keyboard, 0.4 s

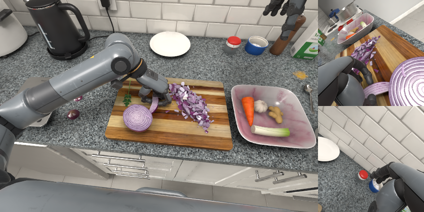R 317 223 416, 0 100 0, 11 0 99, 96, tips 17 -13 122, 29 106 124, 6 107 125, -18 107 121. L -12 460 315, -5 99 -8, -100 -5 4, 9, tips 18 -28 107, 25 -63 108, 6 -44 65, -13 -42 58. Camera 488, 0 84 55, 100 0 0

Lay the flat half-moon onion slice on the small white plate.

L> d17 r39 w42 q4 x9 middle 0 -1 -1 ring 0 -1 -1
